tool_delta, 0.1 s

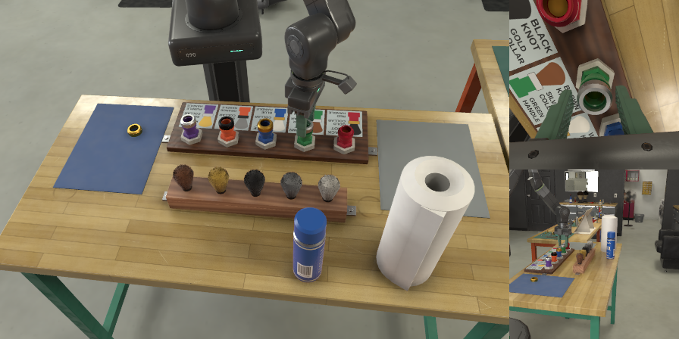R 72 712 718, 0 100 1, -40 0 -92, 45. Camera 1566, -5 77 64, 100 6 0

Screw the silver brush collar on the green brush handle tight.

R499500500500501446500
